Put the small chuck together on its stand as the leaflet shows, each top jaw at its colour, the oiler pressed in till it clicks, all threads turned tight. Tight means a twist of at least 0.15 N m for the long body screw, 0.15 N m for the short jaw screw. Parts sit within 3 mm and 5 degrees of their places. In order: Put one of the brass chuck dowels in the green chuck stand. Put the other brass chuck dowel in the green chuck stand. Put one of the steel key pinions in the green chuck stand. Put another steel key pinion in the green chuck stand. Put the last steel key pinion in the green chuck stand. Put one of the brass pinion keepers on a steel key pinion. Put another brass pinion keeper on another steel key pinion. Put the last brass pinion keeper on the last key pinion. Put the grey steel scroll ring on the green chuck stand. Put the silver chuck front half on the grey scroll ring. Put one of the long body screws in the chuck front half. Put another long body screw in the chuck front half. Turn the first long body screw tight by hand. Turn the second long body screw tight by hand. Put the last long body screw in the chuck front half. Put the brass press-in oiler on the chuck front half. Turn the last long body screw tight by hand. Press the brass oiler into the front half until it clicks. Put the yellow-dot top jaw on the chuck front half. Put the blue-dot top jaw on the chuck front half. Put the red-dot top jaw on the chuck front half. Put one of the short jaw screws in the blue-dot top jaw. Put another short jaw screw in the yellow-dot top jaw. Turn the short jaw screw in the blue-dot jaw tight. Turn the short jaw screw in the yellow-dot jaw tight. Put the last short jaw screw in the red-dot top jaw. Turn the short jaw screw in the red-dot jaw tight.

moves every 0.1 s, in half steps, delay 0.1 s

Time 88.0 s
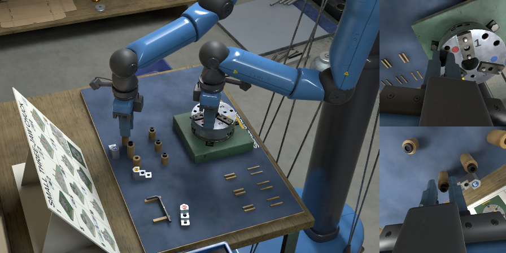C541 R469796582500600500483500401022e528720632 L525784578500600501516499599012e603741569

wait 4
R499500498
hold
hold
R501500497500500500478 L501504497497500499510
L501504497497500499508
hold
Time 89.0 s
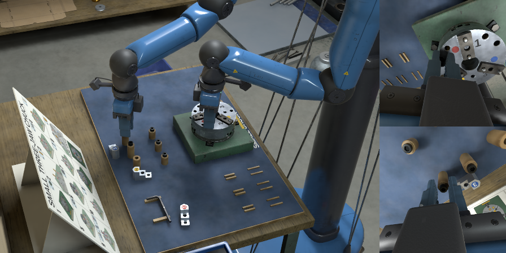C541 R468796582500600500483500401022e528720632 L525784578501600500516499599012e603741569

hold
hold
L500498500
R500492500 L503498501
R500462500 L521498498501500502500
R500432500 L538498492
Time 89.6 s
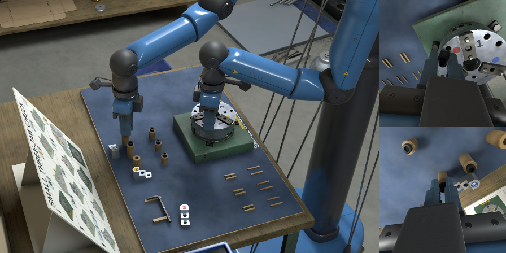C541 R469795581500600500483500401012e528720632 L526784577501600500516500599020e603741569

R500432500 L535498491
R506446504500498500500 L523500492
R519460520500490500500 L510504483
R534470540502480499500 L498502475
R554478564502468499500 L492502471
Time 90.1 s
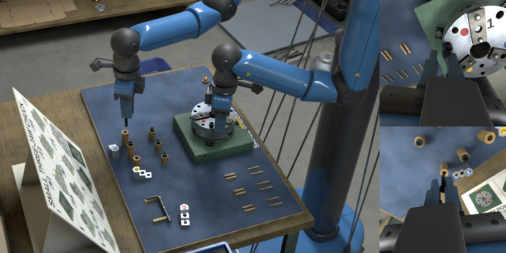C541 R470780583499600499487499401012e532724635 L533785574500600500516500599020e611741568

R572484580500460500500 L489500474
R581488587499458498500 L488498492
R577490582501460497500 L485498511
R557490561502470499500 L464500518
R534490538502482499500 L443500514
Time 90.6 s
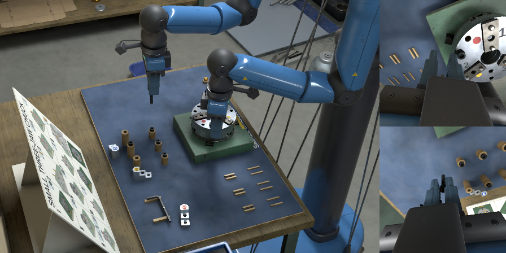C541 R488775604500600499522499402012e550736652 L530785570500600500516500599019e608741568

R512496519502490499500 L452500505
L483500492
L525500487
L554498490
L546498500
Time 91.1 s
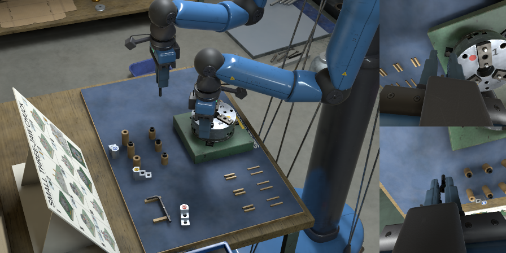C541 R492774609500600500530500405012e554738655 L524785570501600500516500599020e603741568

L516498511
R500500500 L470500517
L441500515
L448500505
R495502504499500498500 L484500494
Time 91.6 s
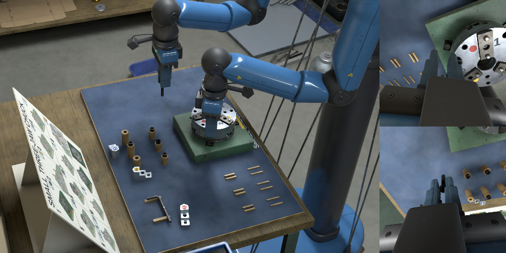C541 R494773608499600500530500405012e554738655 L524785571500600500516500599020e602741569

L529500487
L557498486
L545498498
L514498512
L469500518
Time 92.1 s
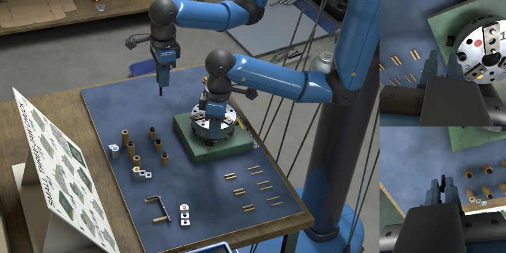C541 R493773609500600500530500405012e554738655 L530785570500600500516500599020e608741568

L438502513
L448500505
L486500493
L529498486
L555498487
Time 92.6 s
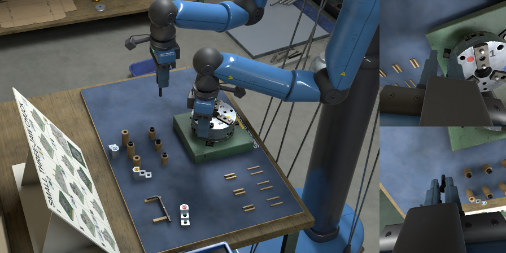C541 R492774609500600500530500405012e554738655 L521785571501600500516500599020e601740569

L546498500
L514500512
L468500516
L438500513
L448500505
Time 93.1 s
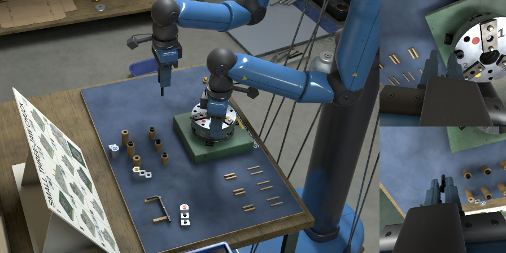C541 R494773609500600500530500405012e554738655 L530785570500600500516500599019e606741568

L486500493
L531498487
L558498488
L543498499
L512500512
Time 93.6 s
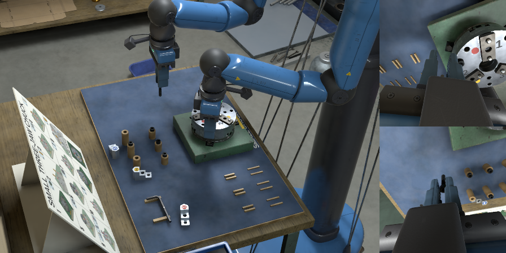C541 R492774609500600500530500405012e554738655 L527785569500600500516500599020e606741568

L468500516
L440500513
L448500505
L486500493
L529500487
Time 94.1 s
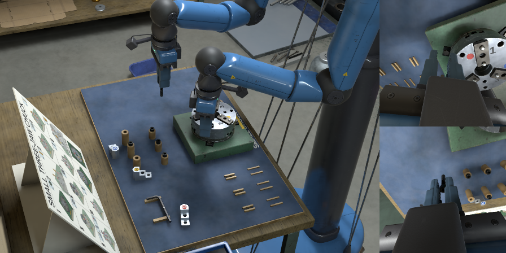C541 R493774608500600500530500405012e554738655 L522785571500600500516500599020e600740569

L555498487
L545498498
L514498512
L469500518
L438502513
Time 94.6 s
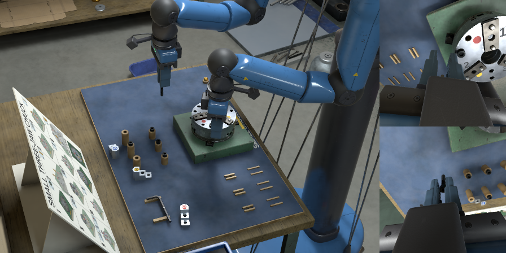C541 R493773609500600500530500405012e554738655 L530785570500600500516500599020e608741568

L448502505
L486500493
L525498487
L547496488
L538498501
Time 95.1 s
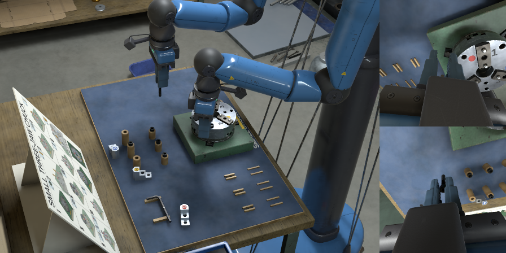C541 R492774609500600500530500405012e554738655 L523785570501600500516500599020e602741568

L510500513
L474502516
L449502513
L457500506
L488498492
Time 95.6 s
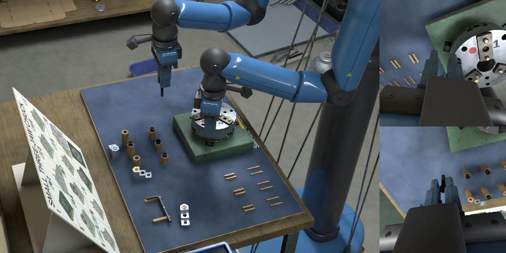C541 R494773608500600500530500405012e554738655 L526785571500600500516500599019e602741569

L522498486
L542498491
L533498505
L512500519
L493500518
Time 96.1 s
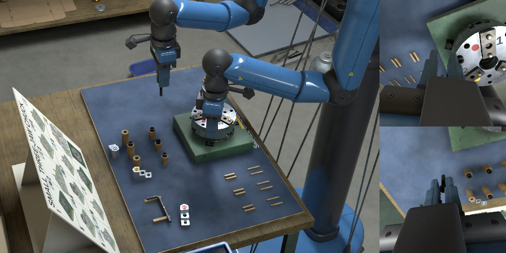C541 R493774609500600500530500405012e554738655 L527785570500600500516500599020e606741568

L486502517
L477502517
L472500516
L477498517
hold
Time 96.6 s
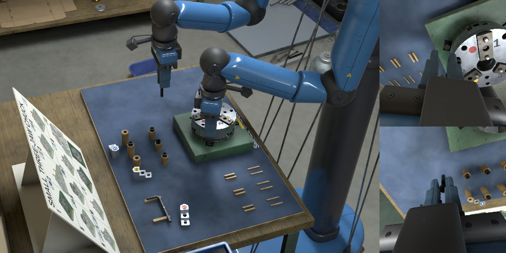C541 R494773608500600500530500405012e554738655 L526785571501600499516501599018e603741569

hold
hold
hold
hold
R497500508
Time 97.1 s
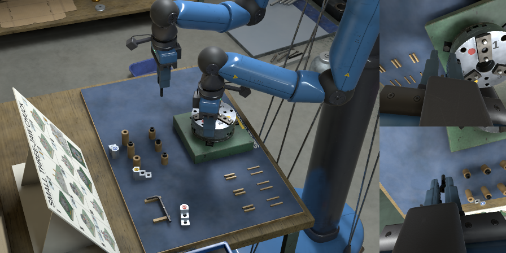C541 R493773608500600500530500405012e554738655 L525785571502600499517501599018e602741569

R494502511 L485498515
R494502511
hold
hold
L485498515504498505482
hold
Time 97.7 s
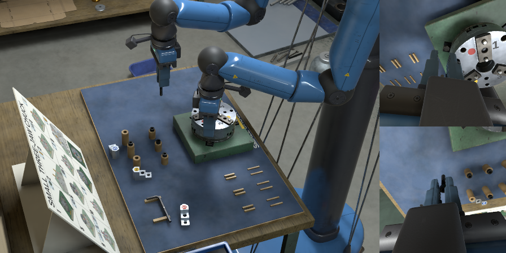C541 R493773609500600500530500405012e554738656 L525785571502600498517501599018e602741569

hold
L493500509501498502500
L501498502
L518490492
L536482487
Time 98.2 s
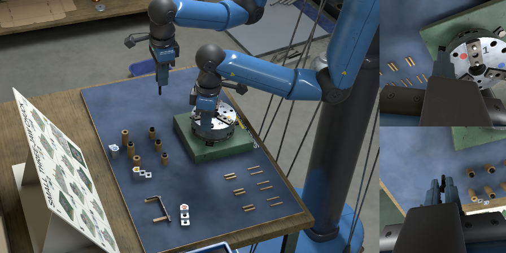C541 R492774611500600500530499405012e554738656 L523785574500600499517501599000e602741569

L525486507500488500500
L501496532500474500500
L491504530500478500500
L493512514
L497522503
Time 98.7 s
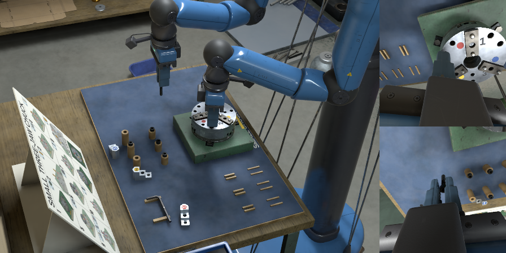C541 R493774610500600500530500405012e554738656 L527783577500600500503500600000e605741569

L500530500
L500534500502512499500
L500534500501528497500
L500534500501536497500
L500534500499538498500
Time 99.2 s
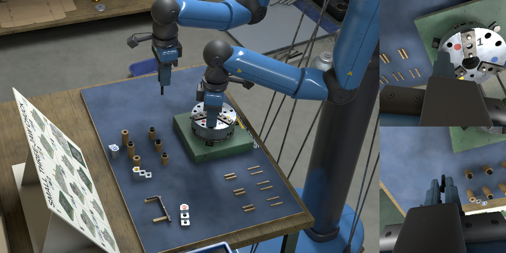C541 R494773610500600500530500405012e554738656 L527783577499600500512500599000e604741569

L501534497499538498500
L501534497501538497500
L501534497501538497500
L501534497500538500500
L500534496500538500500
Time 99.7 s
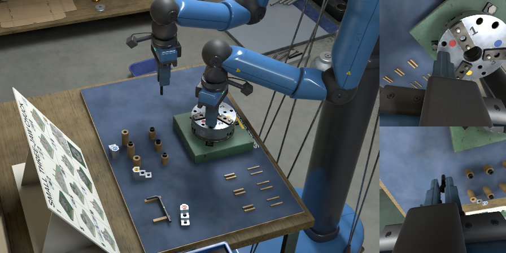C541 R493773610500600500530500405012e554738656 L526783577500600500542500591000e604741569

L500534496499538498500
L500522496499526498500
L502508495
L502504495
hold
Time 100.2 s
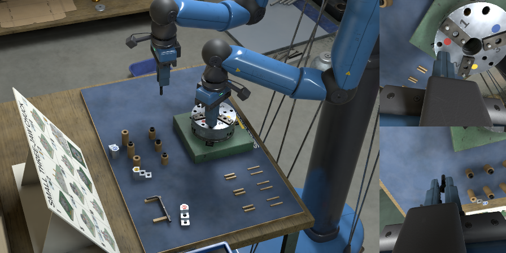C541 R493774610500600500530500405012e554738656 L526783578500600500566500575000e604741569

hold
L501504497
L501504497500502500522
L493496494500504500500
L479490487499508498500
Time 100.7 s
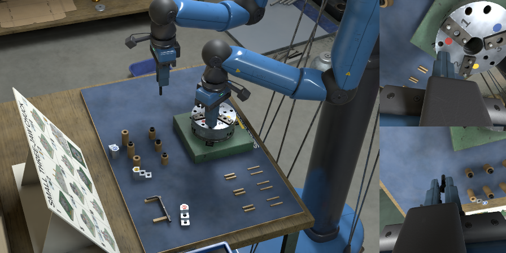C541 R493773610500600500530500405012e554738656 L526783577499600500566500575000e605741569

L451492477500518500500
L424500465500526500500
R509498496500498500500 L406508458500532500500
R525496492500494500500 L395512454500538500500
R551494482498488501500 L395520454500538500500
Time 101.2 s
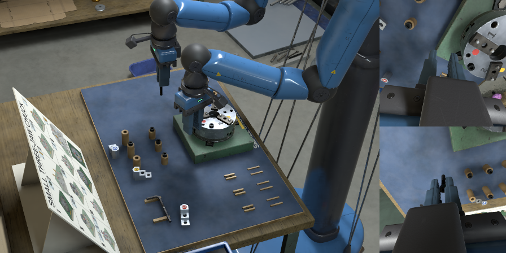C541 R493773609500600500531500405012e554738656 L511783570500600500579500561022e589739569

R577494471497482503500 L402528455499534503500
R590498470497478503500 L429532465499526503500
R591500469498478501500 L456532480499518503500
R573504477499484498500 L478522490
R545508487501490497500
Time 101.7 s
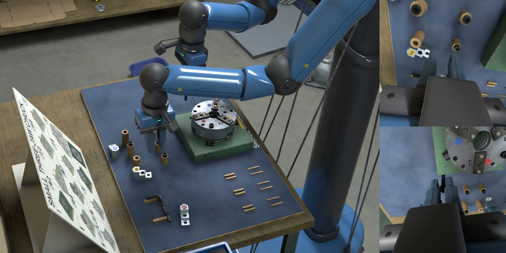C541 R511772603498600498545499411012e564740661 L489790559501600500593499538022e568731565

R521508493501494497500 L498502501500500500500
hold
hold
hold
hold
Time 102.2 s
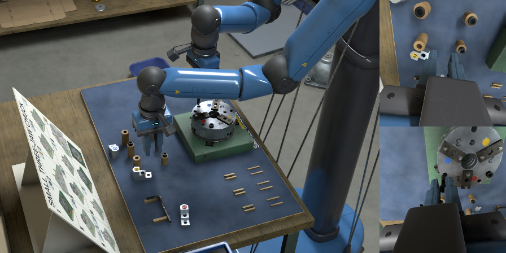C541 R520774601499600499551499414012e566740662 L487792559500600500594500535022e567730565

hold
R502498499
R503498497 L501500502
R504498494
hold
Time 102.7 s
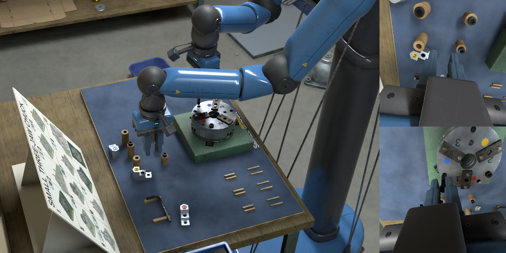C541 R520773600499600498551499414012e566740662 L487792559500600500593500536022e567730565

hold
hold
R500502500
R500504500502500499500
R500504500
R500504500
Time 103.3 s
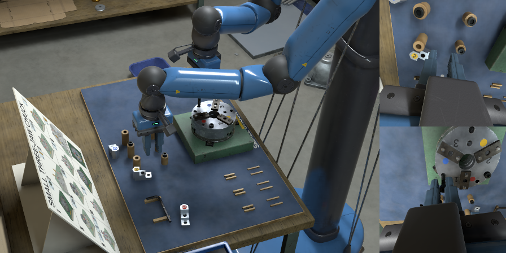C541 R520774600499600499551499414012e566740661 L487792559500600500593500536022e567730565

R500508500
R500514500501500497500
R500524500
R500530500500500500500
R500530500
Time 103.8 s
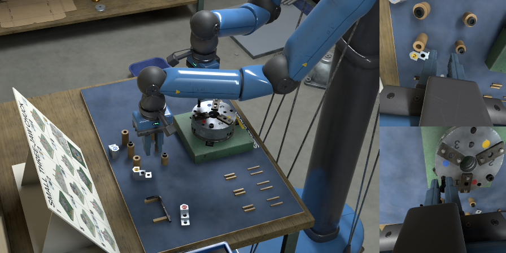C541 R520778600501600500551500414012e566740661 L487792559500600500593500536022e567730565

R500528500
R500520500
R501512502
R500506500
hold
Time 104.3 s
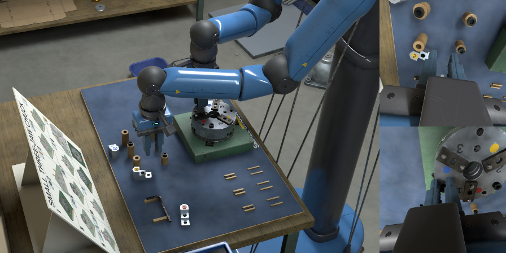C541 R520784600500600500551500414012e567741663 L487792559500600500593500536022e567730565

hold
R500504500500500500510
R500504500500500500508
hold
hold
R497500497
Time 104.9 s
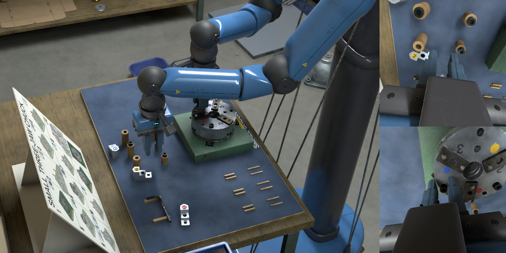C541 R520784600500600500551500414022e567741663 L487792559500600500593500536022e567730565

R483498490
R468496481
R469498483
R477502492
R483502507
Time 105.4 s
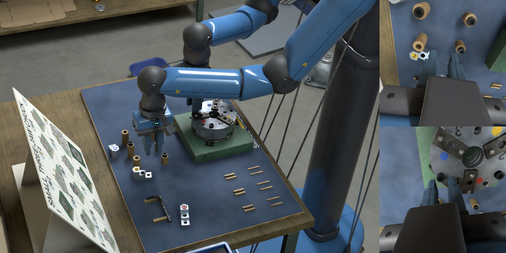C541 R515784597500600500551500414020e563740658 L487792559500600500593500536022e567730565

R485502522
R488502529
R493500529
R504500515
R519500503
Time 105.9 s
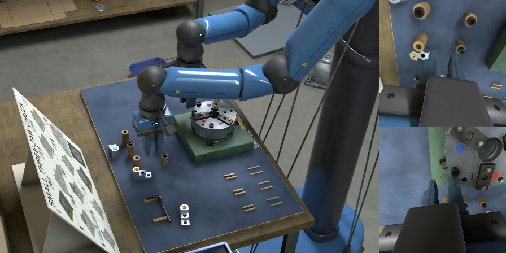C541 R511785602500600500551500414020e564740660 L487792559500600500593500536022e567730565

R540500511
R555500526
R543500525
R508498514
R473498492
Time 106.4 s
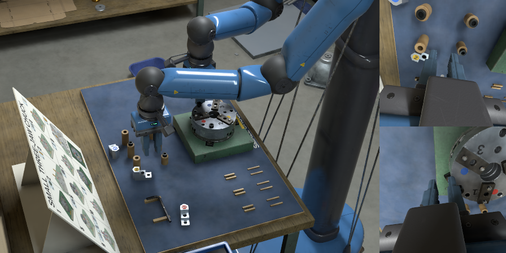C541 R518785607500600500551500414020e570741667 L487792559500600500593500535022e567730565

R454500474 L499500498
R466502471
R497502482
R532500508
R555498526
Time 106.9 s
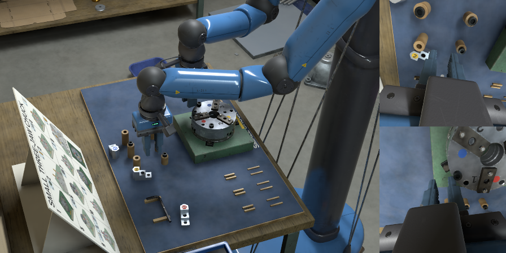C541 R512785602500600500551500414019e565740661 L487792559500600500593500536022e567730565

R549498529
R513498516
R473498492
R450502474
R464502472
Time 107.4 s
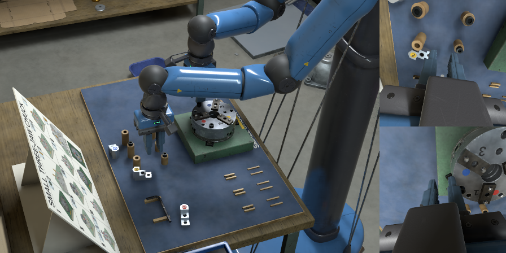C541 R517785606500600500551500414020e568741665 L488791559500600500593500536022e567730565

R497500484
R534498507
R556498528
R548498531
R513498516
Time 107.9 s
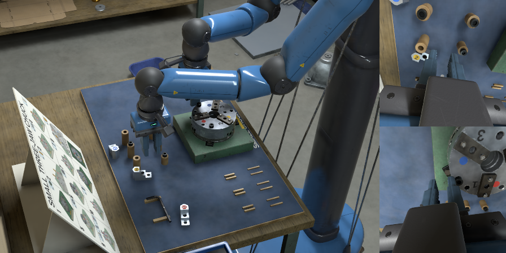C541 R516785605500600500550500414019e568741665 L486792559501600500593499535022e567730565

R473498492
R451500473
R464502472
R497502482
R534498507
